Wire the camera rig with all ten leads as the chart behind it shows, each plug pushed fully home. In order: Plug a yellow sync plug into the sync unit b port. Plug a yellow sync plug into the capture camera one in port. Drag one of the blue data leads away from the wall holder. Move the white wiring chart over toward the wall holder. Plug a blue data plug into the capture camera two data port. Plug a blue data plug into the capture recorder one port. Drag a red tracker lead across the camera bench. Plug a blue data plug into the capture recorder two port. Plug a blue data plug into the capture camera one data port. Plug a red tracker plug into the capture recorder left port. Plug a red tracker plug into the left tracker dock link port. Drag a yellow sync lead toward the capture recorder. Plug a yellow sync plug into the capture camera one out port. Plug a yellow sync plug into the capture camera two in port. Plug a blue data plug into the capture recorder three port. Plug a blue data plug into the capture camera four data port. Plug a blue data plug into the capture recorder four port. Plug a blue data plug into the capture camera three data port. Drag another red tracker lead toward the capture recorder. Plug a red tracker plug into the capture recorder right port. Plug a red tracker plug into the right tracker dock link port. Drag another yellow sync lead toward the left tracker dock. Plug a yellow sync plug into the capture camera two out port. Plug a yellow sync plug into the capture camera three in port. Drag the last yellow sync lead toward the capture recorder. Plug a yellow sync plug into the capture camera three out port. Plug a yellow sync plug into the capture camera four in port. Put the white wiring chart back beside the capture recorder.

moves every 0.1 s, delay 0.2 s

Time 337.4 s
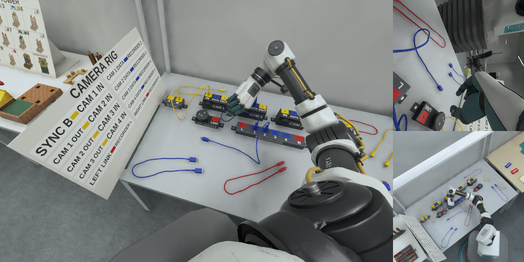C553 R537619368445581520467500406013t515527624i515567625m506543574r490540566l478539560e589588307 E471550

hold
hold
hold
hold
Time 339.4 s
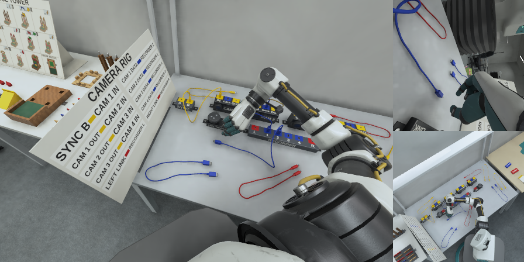C553 R532636353445581520466500406013t515527624i515567625m506543574r490540566l478539560e596589296 E471550

R499502496
hold
R499498499
hold
R499503499501499502500t500503499i500496499
R498510500502499507500t501512497i502487496m500500498r500500498l501500498
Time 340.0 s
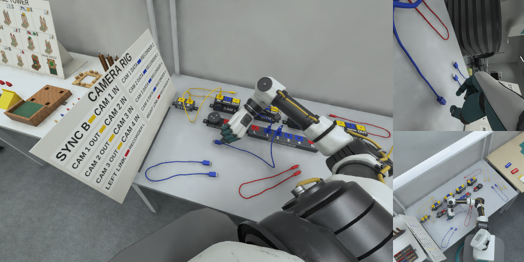C553 R532639351445581520467500406013t515527624i515567625m506543574r490540566l478539560e597590295 E471550

R497517500503498511500t501505499i501494499m500501500r501500500l501500500
R497520500504499512500t501512497i502488497m500500498r500500498l500501498
R498520500503499509500t500493502i499507502m500500502r500500501l500500501
R499519500502499505500t499492502
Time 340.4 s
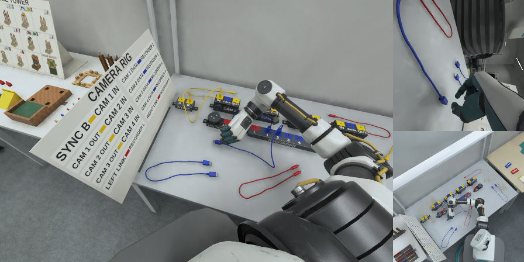C553 R531643351437574521468500405001t516535622i516558623m506544573r490540565l479539559e596593293 E471550

R499515500
R499512499
R499507499
R499503499
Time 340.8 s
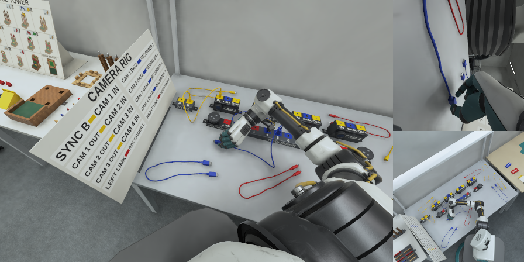C553 R530650351431569522469500405010t515529624i516564625m506544575r490540566l479539560e592599292 E471550

hold
R500499499
Ri499501501
Rt501504501i500497501
Ri500496500
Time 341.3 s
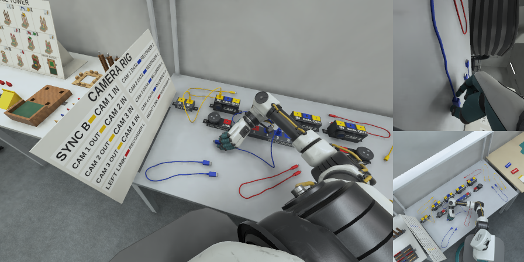C553 R530652351432570522469500405011t515528624i515564625m506544575r490540566l479539560e592599292 E471550

Rt501505500i501494500
Rt501506500i501493500
Rt501506500i501494500
Rt500505499i501492499
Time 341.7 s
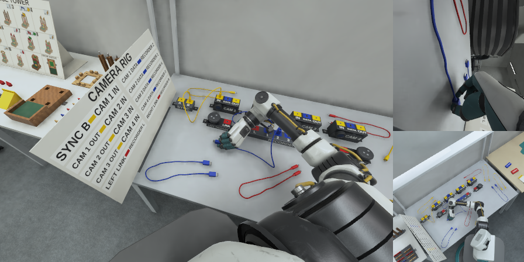C553 R530652351432570522469500405004t515533625i515560626m506544575r490540566l479539560e592599292 E471550

Ri501493498
Rt501510497i502487496m500500498r500500499l500500498
Rt502516494i503482493m500500497r500500497l501500497
Rt502518493i504480492m500500497
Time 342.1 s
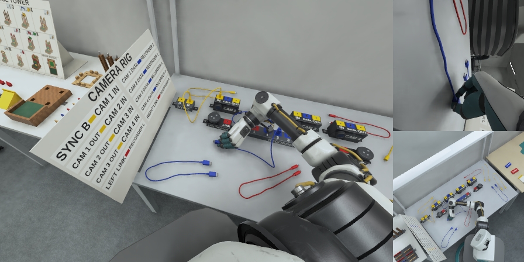C553 R530652351432570522469500405001t515535625i516558626m506544574r490540566l479539559e592599292 E471550

Ri504479492m500500497r500500497l501501497
Rm500500497r500500497
Rt502517494m500500497l500500498
Rm500500497r500500497l500500498
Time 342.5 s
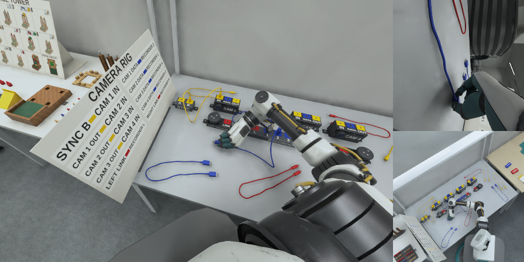C553 R530651352431569522469500405000t514537624i520557627m506544570r490540561l479540555e592599293 E471550

Rt505517494m500500497l500500498
hold
Rt506517494m500500497r500501498l500501498
R502502500
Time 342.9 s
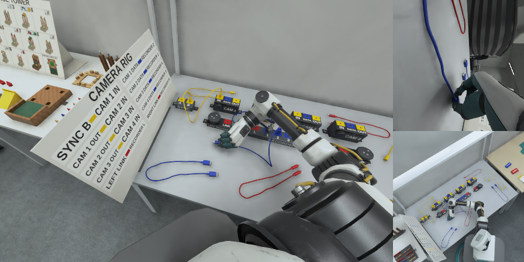C553 R530651352431569522469499405000t514537624i520557627m506544566r490540559l479540553e592599293 E471550

R502499500
R501496500t506517494i499480491m500501498r499501499l500501499
R500492500
R499486499t507515495i499483493r500501499
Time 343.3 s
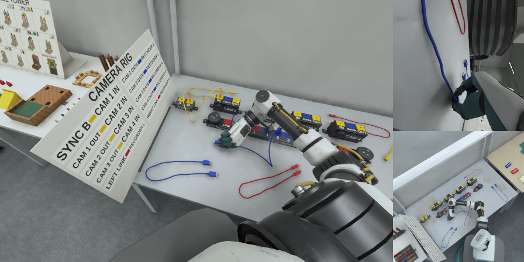C553 R530651351432570522469499405000t514537624i520557627m506544564r490541557l478541551e593598292 E471550

R499483498t504511497i501489496r500501499
R499487498t500509497i501491497
Rr500501500
Rm500500501
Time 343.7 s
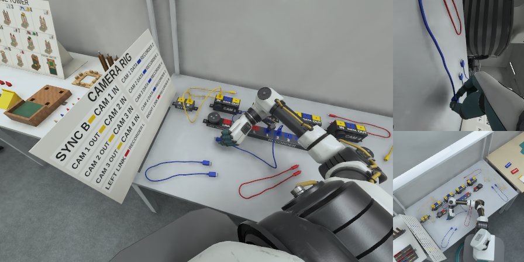C553 R530646351432570522469500405001t519535625i516557626m506545563r490542556l478542551e595594293 E471550

hold
hold
hold
R500492501498503496500t499511497i502489496l500500501
R501485502495506492500t499514496i502486495
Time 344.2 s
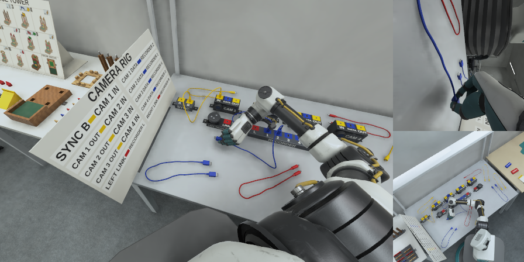C553 R530646351432570522469500405001t518535624i516557626m506545563r490543556l478542551e595594293 E471550

R502480504491511487500t500515496i503485495
R503481505489514484500t500515495m500500499l501500499
R504482507487518481500
R504484508487520479500
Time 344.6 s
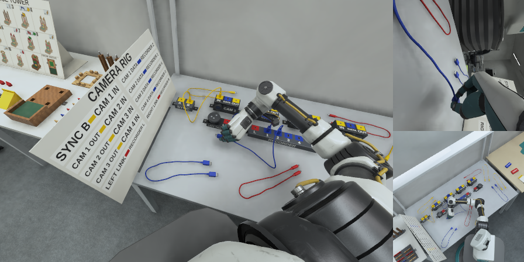C553 R531641353445581522458496410000t517536625i517557626m506545563r490543556l478542551e597591295 E471550

R503486508488522479500i501484494
R502487509490524480500
R503487510491526482500
R502488511493528483500
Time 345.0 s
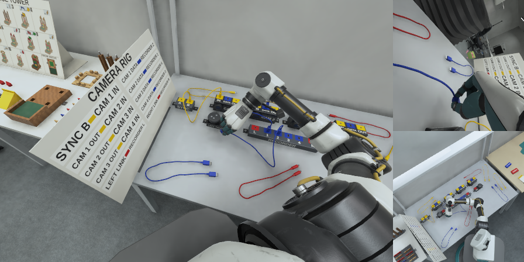C553 R534636356475595518433497426000t515536625i516558626m506545563r490543556l479542551e595591297 E471550

R502490512494530484500
R501491513495531485500
R501491514496533487500
R500492514497533489500
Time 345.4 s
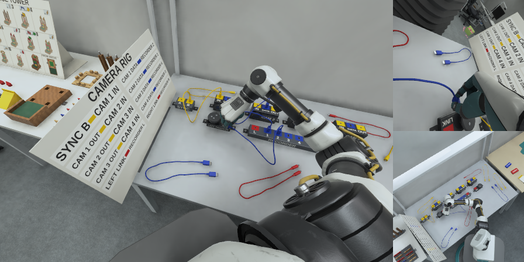C553 R536633360499599515413507452000t515536625i516558626m506545563r490543556l479542551e593592299 E471550

R499493515498535491500
R499494516498536492500
R499495517499537493500t503515495i503483494
R500496517499536495500t503518493i504480492
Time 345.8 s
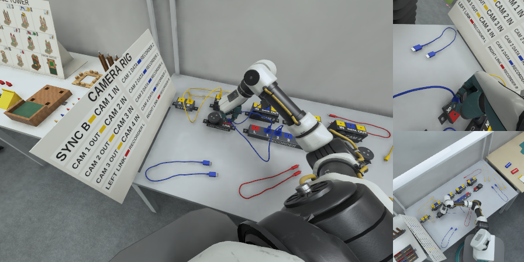C553 R537630367520598504402520499000t515536625i516558626m506545563r490543556l479542551e588597300 E471550

R501496517500537496500t502516494i503482493r500500499
R501496517500538497500t502514495i501484494
R501496517501538498500t502516494i500481492
R501496517502538499500t503520493i503479492
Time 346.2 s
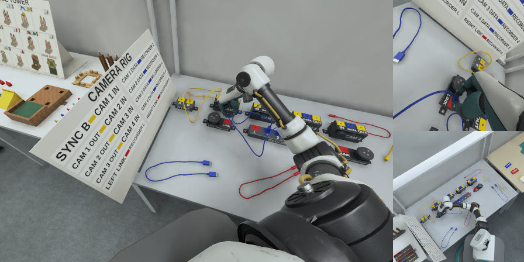C553 R538630372524597493412525539000t515536624i517557626m506545563r490543556l479542551e583601301 E471550

R502496516503538500500t503523491i504477490
R503495516503538501500t504525489i505475488
R504495515504538502500t503523491i504476489
R504495515505538502500t504525490i504475488
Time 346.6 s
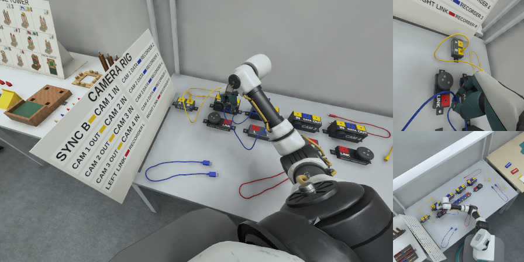C553 R539629380518597483447523581000t516536624i517557626m506545562r490543556l479542550e575607302 E471550

R503495514506538503500t504527488i505472486
R503495513506538503500t504529487i505471485
R503495512507538504500i506471486
R503494512508537504500
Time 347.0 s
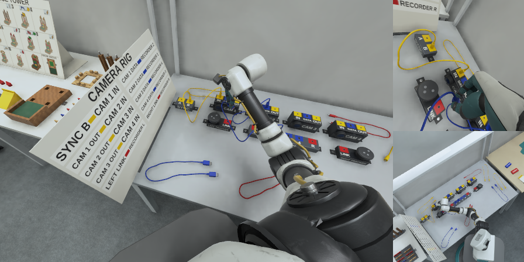C553 R540627386505599484493516598000t516536624i516557626m506545562r490543556l479542550e567611302 E471550

R503493511509537505500
R503494510510538505500t504526489i505473487
R503494510511538505500t505528487i506471485
R503495509512537505500
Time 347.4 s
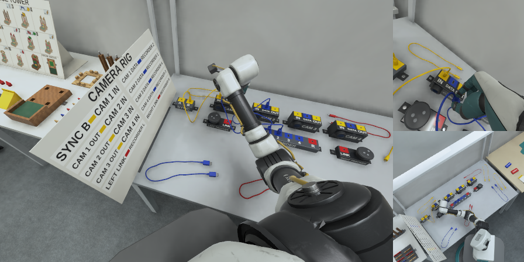C553 R541626391493600496540507591000t515536624i516557626m506545562r490543556l479542550e558614303 E471550

R503494509513536505500
R503495508513536505500t504525490i505474488
R502496508514535505500t503522491i504477490
R501496508515534505500t503520492i504479491
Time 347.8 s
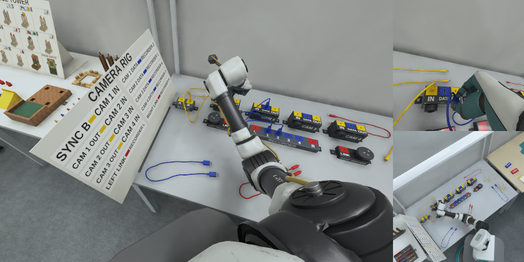C553 R543624396489598517579498562000t516536624i516557626m506545562r490543556l479542550e548616304 E471550

R500497508516533504500t502514496i502485495
R500497508516532504500
R499498507517531503500
R498498507518530502500t501515495i503484494
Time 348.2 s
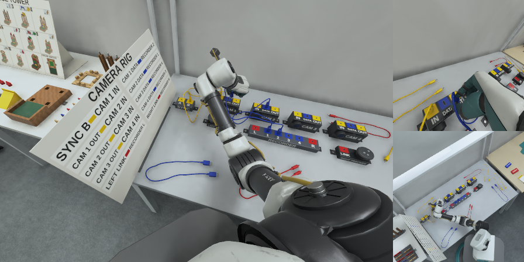C553 R543624400496592539598495521000t516535625i516557626m506545562r490543556l479542550e538616305 E471550

R497501506517526501500
R496503505516522500500
R496506504513517500500
R497507503510512500500
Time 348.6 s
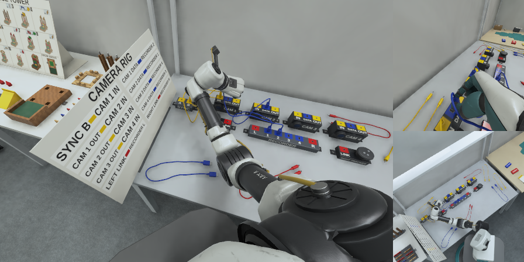C553 R543624404512581558599496485000t515535625i517557626m506545562r490543556l479542550e530614307 E471550

R499505501506506500500
hold
hold
hold
